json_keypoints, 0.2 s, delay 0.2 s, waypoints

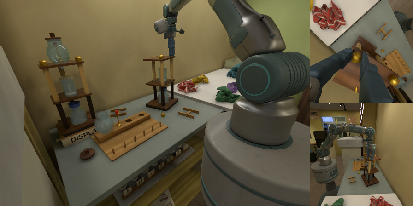R 693 -11 356, -2 -1 -100, -84 55 1, 25. Base. Camera -227 411 453, 87 -27 -41, -32 -95 -6
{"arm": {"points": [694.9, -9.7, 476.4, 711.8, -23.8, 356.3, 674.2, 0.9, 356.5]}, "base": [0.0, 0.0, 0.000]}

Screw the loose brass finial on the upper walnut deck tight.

{"arm": {"points": [704.6, -5.8, 476.4, 704.9, -27.1, 356.5, 701.5, 14.3, 356.3]}, "base": [0.7, -0.4, 0.000]}
